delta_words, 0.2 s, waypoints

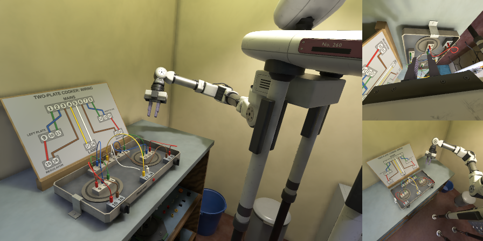R -115 352 991, -9 82 -57, 99 1 -14, 25. Base. Camera 539, 3 35 94, 100 -9 0

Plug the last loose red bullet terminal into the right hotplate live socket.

R left 5 up 28 away 33 tipaway 6 tipright 1 open 40 B500500500
